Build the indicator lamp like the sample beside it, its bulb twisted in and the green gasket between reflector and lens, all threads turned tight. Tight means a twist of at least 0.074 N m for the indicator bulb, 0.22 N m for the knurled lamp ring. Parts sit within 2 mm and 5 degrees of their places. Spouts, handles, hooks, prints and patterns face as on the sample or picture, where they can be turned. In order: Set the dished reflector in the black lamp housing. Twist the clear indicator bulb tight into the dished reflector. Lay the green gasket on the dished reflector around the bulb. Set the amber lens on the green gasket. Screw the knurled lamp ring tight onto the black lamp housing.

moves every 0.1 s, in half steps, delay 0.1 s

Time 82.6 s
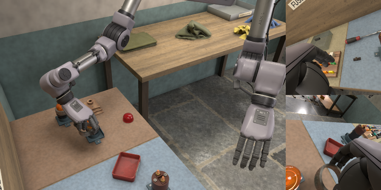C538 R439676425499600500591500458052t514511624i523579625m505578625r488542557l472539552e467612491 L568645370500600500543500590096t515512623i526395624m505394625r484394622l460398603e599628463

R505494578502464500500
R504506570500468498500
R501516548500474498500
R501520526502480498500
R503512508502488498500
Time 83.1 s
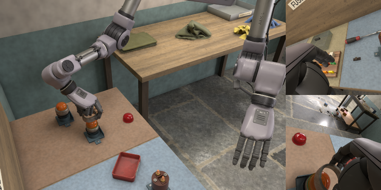C538 R440676442499600500599500486052t515511624i523578625m505578625r488542556l472539551e466616502 L568645370500600500543500590096t515512623i526395624m505394625r484394622l460398603e599628463

R500504500
hold
hold
hold
hold
R502514500
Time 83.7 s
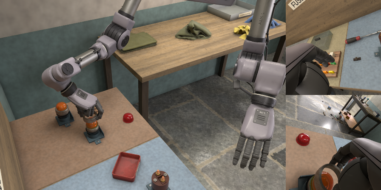C538 R440677442500600500599500489052t515511624i523578625m505578625r488542556l472539551e466616501 L568645370500600500543500590096t515512623i526395624m505394625r484394622l460398603e599628463

R504528498
R504536498t501525496m500488497r500501500l500501499
R502534500
R500526500
R500520500
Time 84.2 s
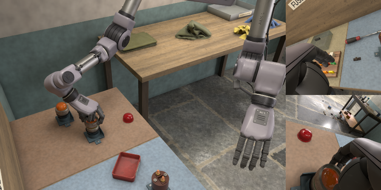C538 R441685442500600501599500489052t514511624i523578625m505578625r488543555l472540551e467615498 L568645370500600500543500590096t515512623i526395624m505394625r484394622l460398603e599628463

R500516500
R500516500500500502500
hold
hold
hold
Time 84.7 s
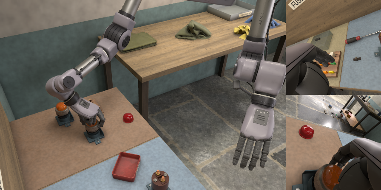C538 R441688442500600500599500489052t514511624i523578625m505578625r488543555l472540550e467615496 L568645370500600500543500590096t515512623i526395624m505394625r484394622l460398603e599628463

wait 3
R498500498
hold
hold
R498498498500524500500
R498500498500552500500
R496500498498578502500
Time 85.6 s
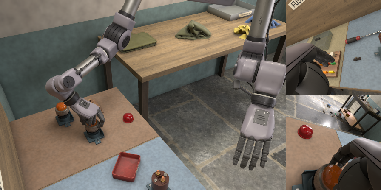C538 R441688442500600501598500482052t515511624i523579625m505578625r488543555l472540550e467615498 L568645370500600500543500590096t515512623i526395624m505394625r484394622l460398603e599628463

R496500498498600502500
R496500498500608500500
R496500498500610500500
R496500500498610502500
R496500500498608502500
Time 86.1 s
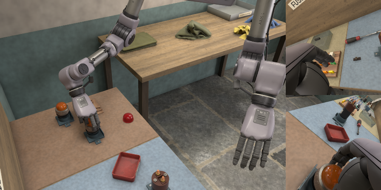C538 R440688442500600502550501413052t515511624i523579626m505578625r488543555l472540550e473623523 L568645370500600500543500590096t515512623i526395624m505394625r484394622l460398603e600628463

R494500501498610502500
R494500501500610502500
R496500502500608502500
R496500502500606502500
R496500502502606502500
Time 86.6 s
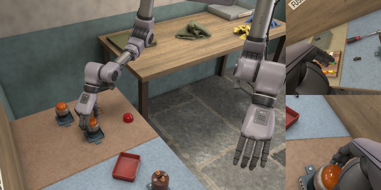C538 R440688442501600500453500412052t515511624i523579626m505578625r488543555l472540550e496629529 L568645370500600500543500590096t515512623i526395624m505394625r484394622l460398603e599628463

R496500502502608502500
R496500504502610502500
R496500504502608502500
R498500504502610502500
R498500504502610500500
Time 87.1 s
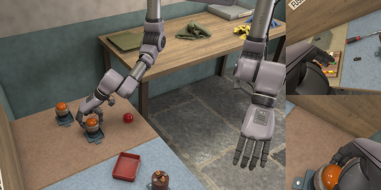C538 R440688442501600499400501490052t515511624i523578625m505578625r488543555l472540550e507628513 L568645370500600500543500590096t515512623i526395624m505394625r484394622l460398603e599628463

R498500504500606500500
R500500504500608500500
R500500502502610500500
R500500502502608498500
R500498502500608498500
